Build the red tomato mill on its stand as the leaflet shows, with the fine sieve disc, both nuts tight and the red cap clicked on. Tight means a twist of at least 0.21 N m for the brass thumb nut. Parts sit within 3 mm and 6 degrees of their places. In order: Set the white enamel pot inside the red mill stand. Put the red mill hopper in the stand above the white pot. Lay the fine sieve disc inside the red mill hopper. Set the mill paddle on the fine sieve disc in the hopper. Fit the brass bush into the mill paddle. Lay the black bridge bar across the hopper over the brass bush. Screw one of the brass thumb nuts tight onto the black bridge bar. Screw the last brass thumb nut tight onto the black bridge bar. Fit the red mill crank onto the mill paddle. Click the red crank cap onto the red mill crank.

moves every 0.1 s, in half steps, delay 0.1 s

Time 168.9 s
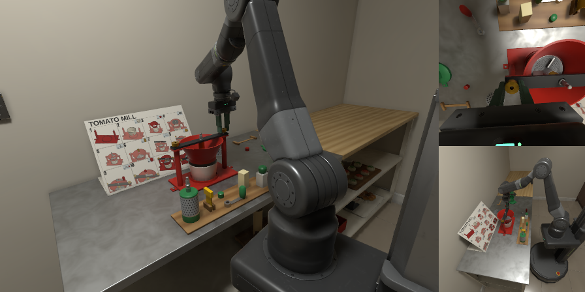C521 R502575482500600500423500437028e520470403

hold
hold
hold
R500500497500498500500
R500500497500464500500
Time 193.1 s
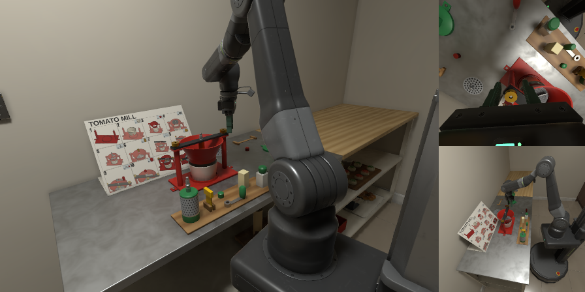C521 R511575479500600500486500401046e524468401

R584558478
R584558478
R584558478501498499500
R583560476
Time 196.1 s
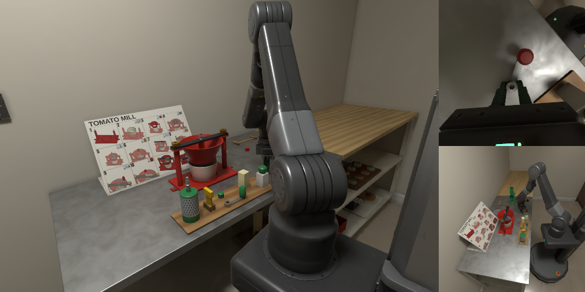C521 R546619471500600500489500401023e535481424

R480438495501490499500
R462420494500482500500
R452412493500478500500
R449410493500476500500
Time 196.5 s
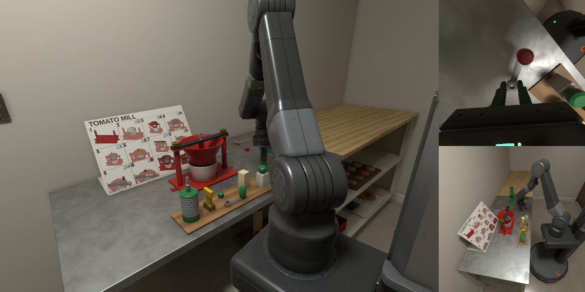C521 R541607470500600501496501400023e533474414

R447410495499476501500
R446410493499474501500
R445412492500474500500
R442412492500474500500
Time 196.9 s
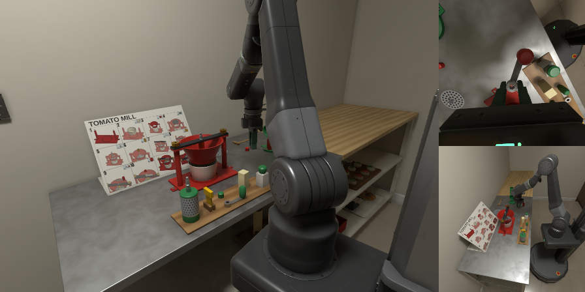C521 R530587469500600500515500401023e531466400

R437416491499470499500
R432422491499468499500
R428432492500466500500
R425442492499464501500
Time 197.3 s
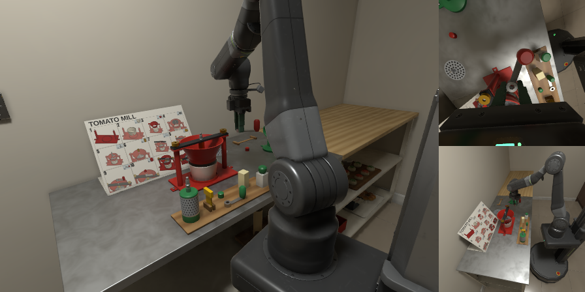C521 R516568468501600500537500407023e529462389

R423458491499464501500
R423474491500464500500
R425486490500464500500
R425496490500466500500
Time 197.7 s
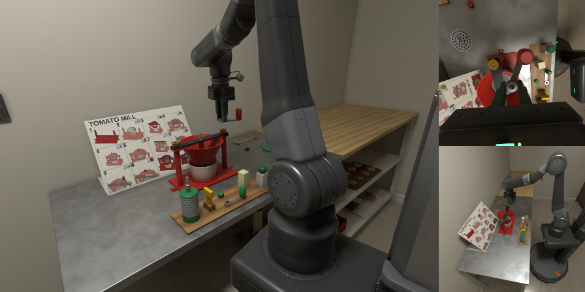C521 R499559467501600500561500421023e525462386

R426504491501466501500
R433508492500468503500
R456518494499478501500
R477526495500488500500
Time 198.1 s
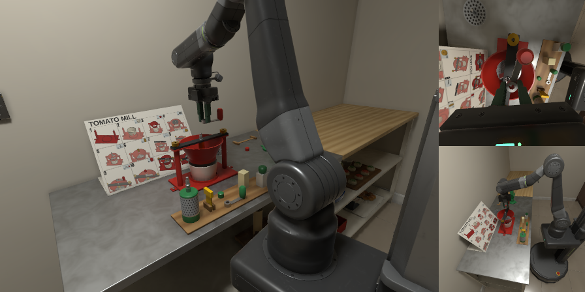C521 R483560465500600500579500439023e519464388

R491518497
hold
hold
hold
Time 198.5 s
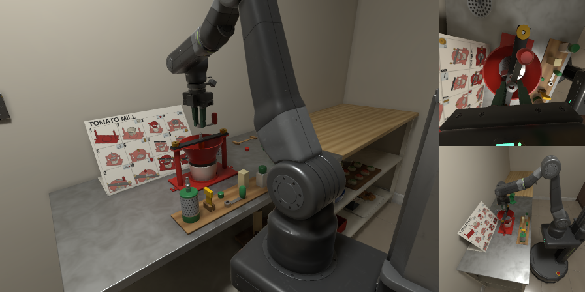C521 R479563465500600500582500443023e516465389

hold
R501500499
R501502499500498500500
R503502497500496500500
R501502496500496500500
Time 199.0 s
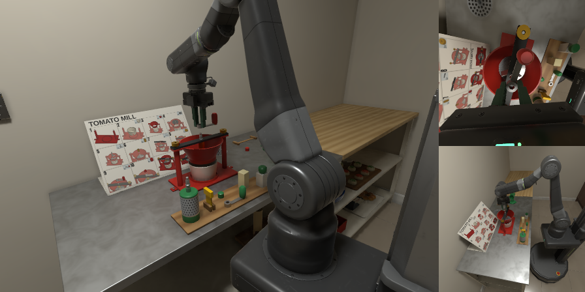C521 R479564465500600500583500444023e516465390

R500502497500496500500
R501502499500496500500
R501502499
R501502499500496500500
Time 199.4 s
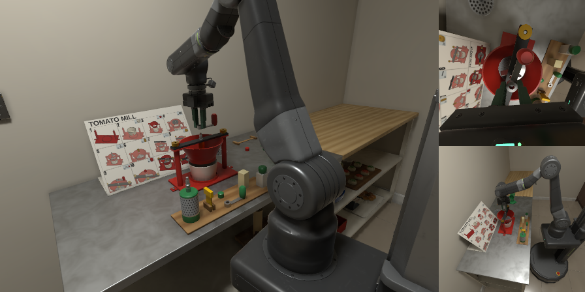C521 R479565465500600500584500446023e516465390

R501504499
R501504499503496500500
R501506499
R501506496500498500500
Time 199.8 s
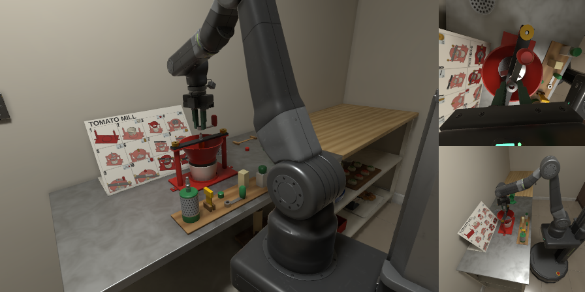C521 R479566465500600500586500449023e516465390

R503508497
R501510499
R501510499
R500508497
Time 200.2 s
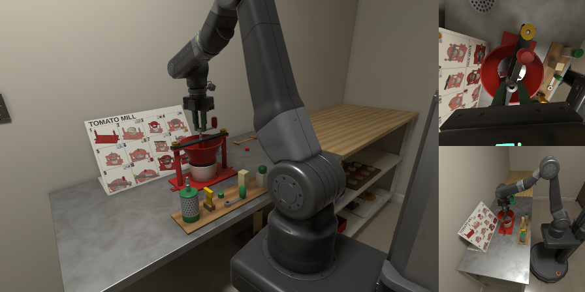C521 R480568465500600500586500449023e515466391

R501508499
R501508499
R501508499
R500508497
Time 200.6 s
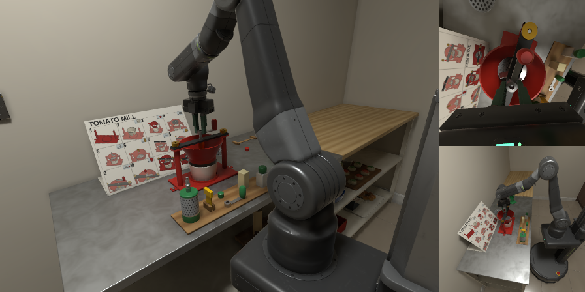C521 R479570465500600500586500449023e515466392

R501510496
R503510497
R501508499
R501508499
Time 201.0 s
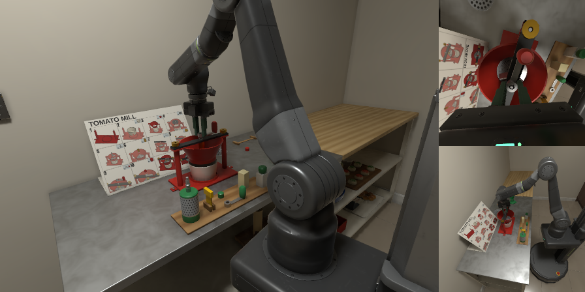C521 R480573465500600500586500449023e514467393

R501508496
R501508496
R503506497
R501504499
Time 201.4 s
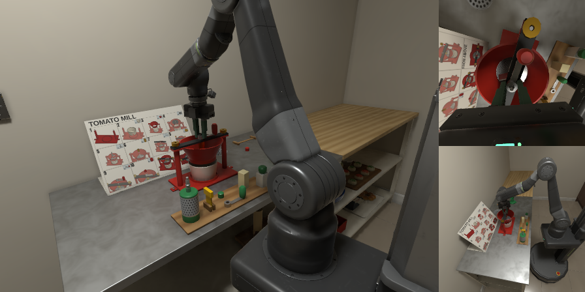C521 R479575465500600500586500449023e513467393

hold
hold
R501498499
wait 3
R501500499500500500521
hold
hold
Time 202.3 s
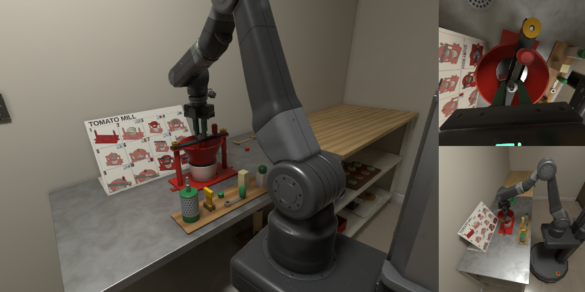C521 R480575465500600500586500449023e513467393

hold
hold
hold
R500492497
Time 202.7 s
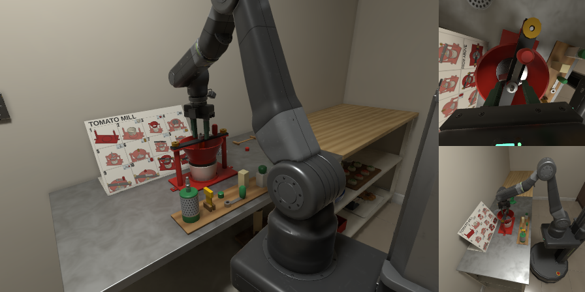C521 R480575465500600500586500449044e513467394

R501478496
R503462497
R503446497
R503432503503500500500
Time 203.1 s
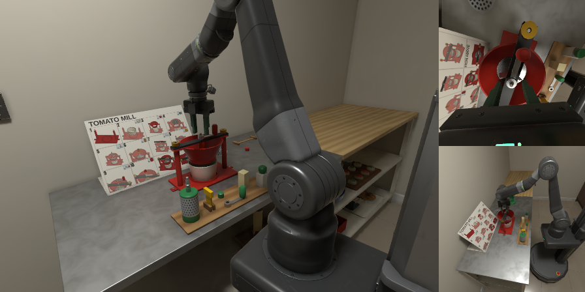C521 R480569465500600500586500449044e515466392

R512422514506498500500
R525428532508492500500
R546456559517486499500
R559482580524482501500
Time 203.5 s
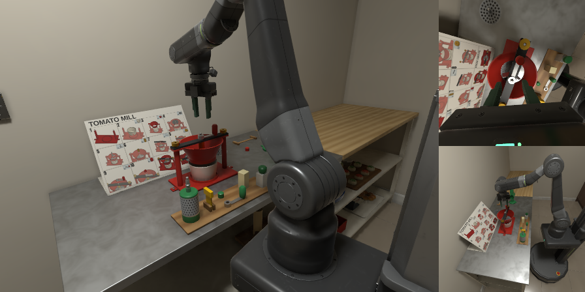C521 R483554470500600506588503453044e519463388

R566494587527480501500
R565504586526480502500
R564516584524480501500
R561528582520480499500
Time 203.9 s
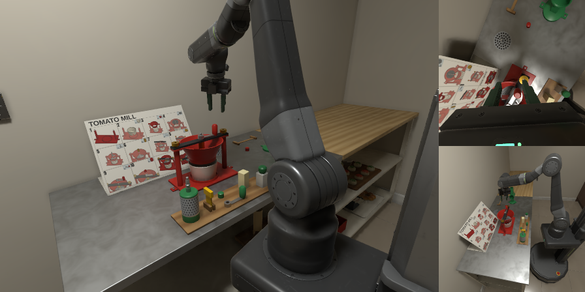C521 R497554489496597524594511468044e523464391

R559542577517482499500
R555552573514482497500
R552560568511484494500
R549566562510486495500
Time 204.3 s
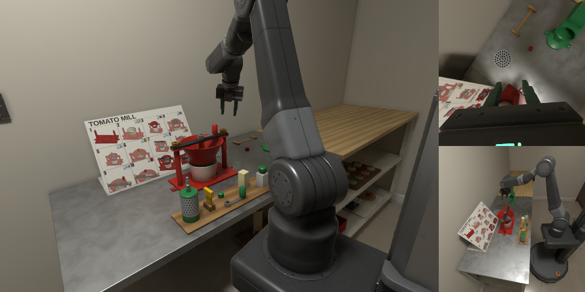C521 R510564506494594533598512483044e525468402

R547572558508486494500
R547576555505488491500
R544578552505488491500
R543578551504488493500
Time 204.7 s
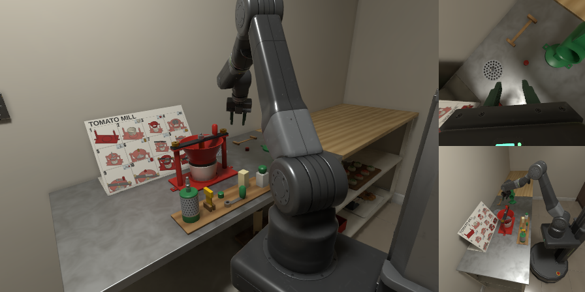C521 R520580520495593537599508494044e527476416

R543578551504490493500
R541578550505490491500
R537576543504490493500
R529568533504492496500
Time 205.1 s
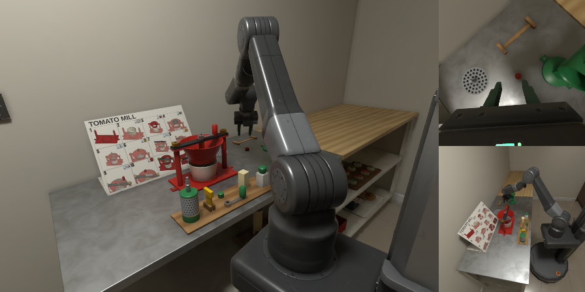C521 R529598531497592539600502502044e528488431

R516554518503496497500
R507534507501498499500
R503514500
hold
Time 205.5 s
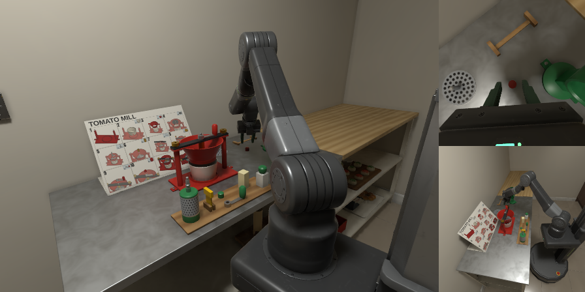C521 R533608536497592540600500506044e529497439

hold
R499498499
R499502499
R497512497501500499500
R498522496
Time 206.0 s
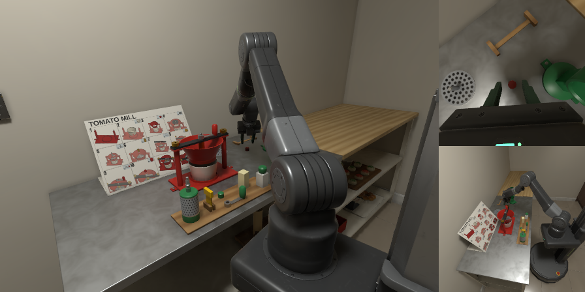C521 R533609536497592540600500505044e529497439

R500532497
R501536499
R500530497
R500516497
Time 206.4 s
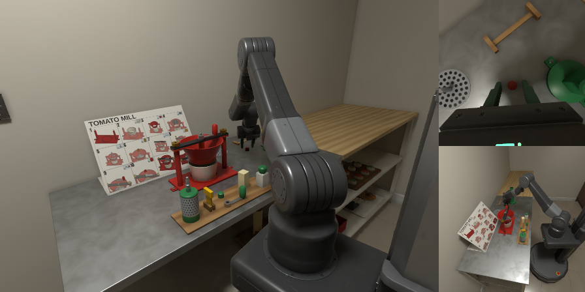C521 R532616536498592540600500505044e529501442

hold
R500500497
hold
hold
R500498497500500500460
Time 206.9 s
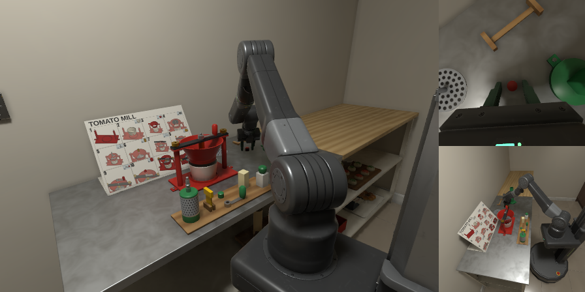C521 R532618535498591540600500505044e528502443

R500498497500500500460
R500498497500500500460
hold
R501498499500500500473
hold
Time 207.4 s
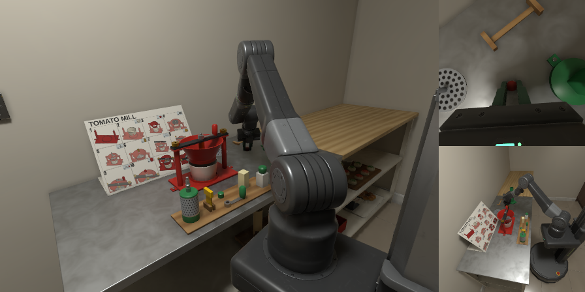C521 R532618535498592540600500506021e528503443

R500490497
R498474496
R490454493501498501500
R474432484501494501500
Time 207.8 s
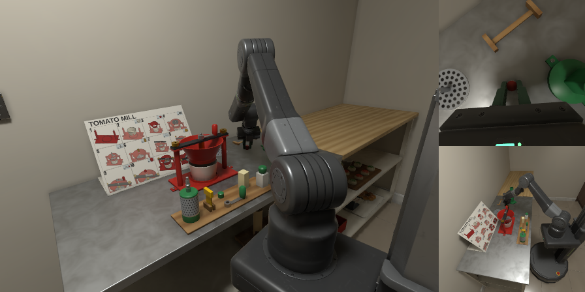C521 R532615535498592540600500506021e529501442

R461418477500492500500
R453412475500490500500
R450412472499488499500
R448410471499488499500
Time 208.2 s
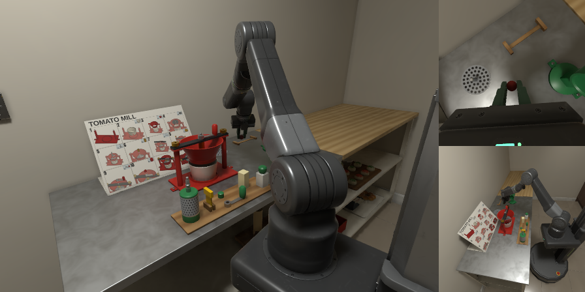C521 R523597531495591540599500512021e526491433

R447410469500490500500
R447412466500490500500
R448416459500488500500
R446422449499486501500
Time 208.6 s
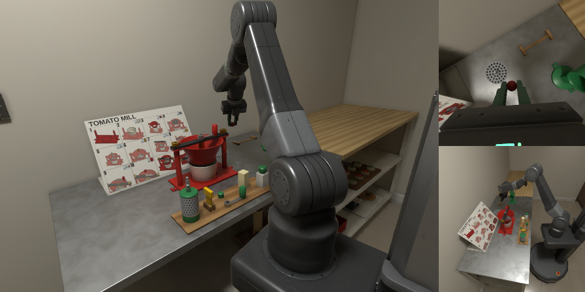C521 R511578524492591540598499521021e524481421

R446430441499486501500
R445440432500486500500
R447450422500486500500
R451462412500488500500
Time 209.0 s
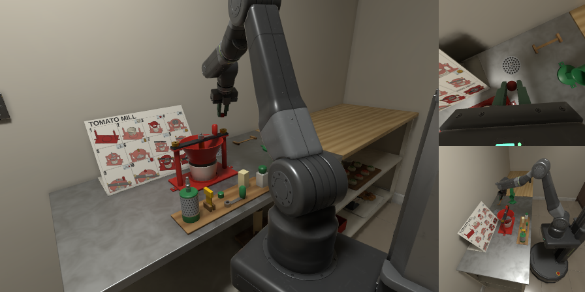C521 R499564511488591539595500531021e522472407

R453474407500488500500
R457486402500486500500
R460494399499486501500
R461498401499488501500
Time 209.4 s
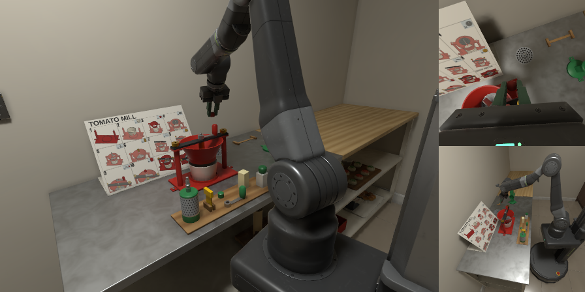C521 R489559490484591538592499540021e523464392

R463500402500488500500
R464506406500488500500
R471514420499490501500
R481524450
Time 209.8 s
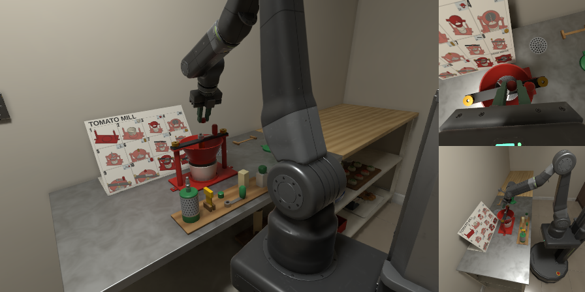C521 R481560470481591536588499548021e526459378

R491524475
R497514492499498499500
hold
hold
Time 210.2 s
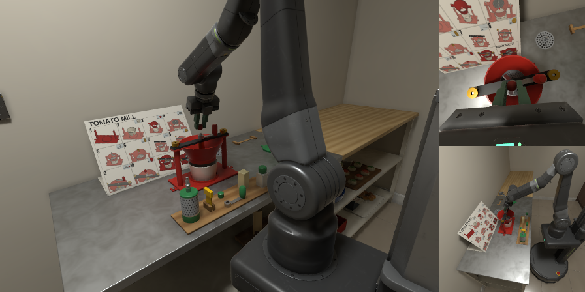C521 R479564465480592535587500550021e526459376

hold
hold
hold
R500500500
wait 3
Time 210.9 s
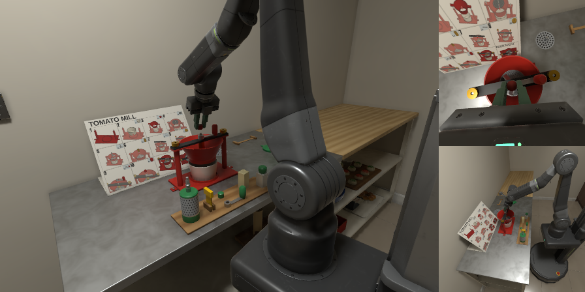C521 R479564465480592535587500550021e526459376

R501500499
R503504497
R503508497
R501510499
R500510500
R501510499
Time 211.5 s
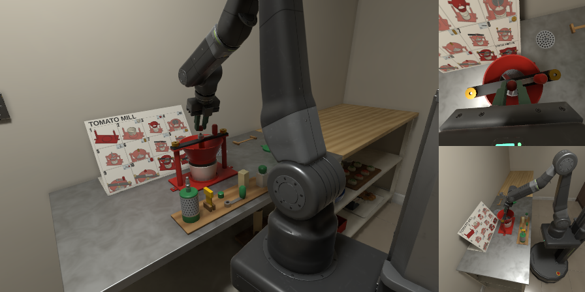C521 R479566465480592535587500550021e525459377

R501510499
R501510499
R501510499
R501510499
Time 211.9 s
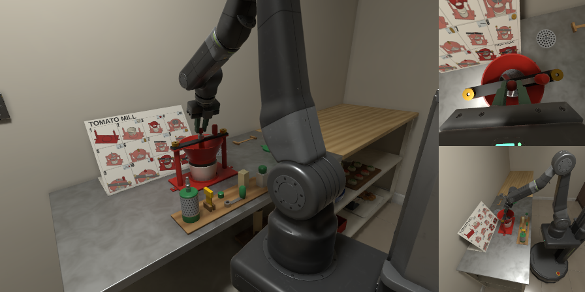C521 R479568465480592535587500550021e524460378

R501510499
R501508499
R501508499
R501514499
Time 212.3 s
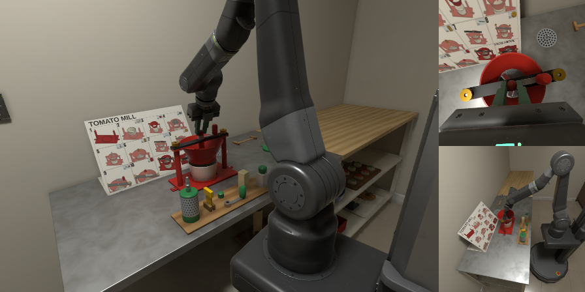C521 R479570465480591535587500550021e523460379

R501516499
hold
R501514499
R501510499
R501506499
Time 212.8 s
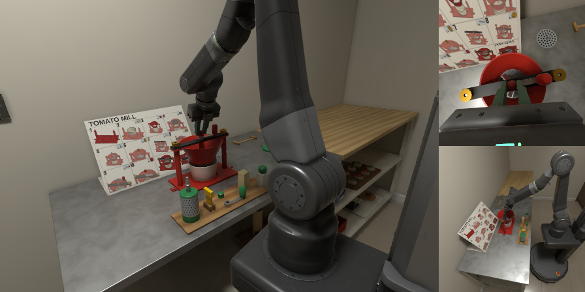C521 R479571465480591536587500550021e523460379

R501502499
R503500497
hold
hold
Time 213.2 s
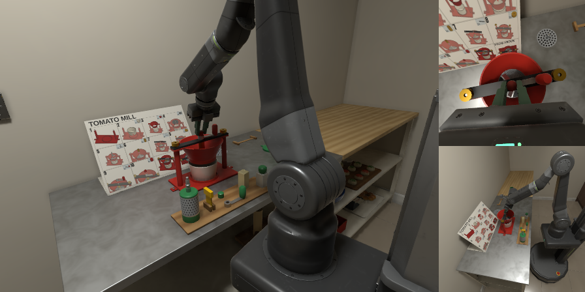C521 R479571465480591535587500550021e523460379

hold
R501500499500500500528
hold
hold
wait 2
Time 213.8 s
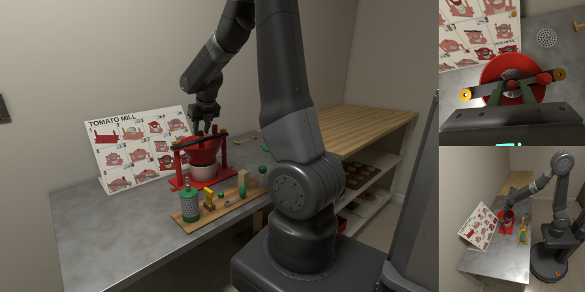C521 R480571465480591535587500550046e523460379

hold
R501492499
R501476499
R503456494
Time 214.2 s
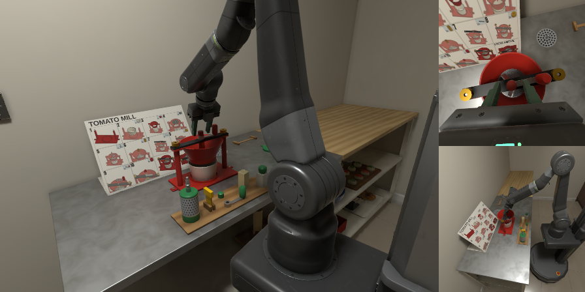C521 R480570465480591535587500550049e524460378

R509436481
R519424468
R526422458
R524432457
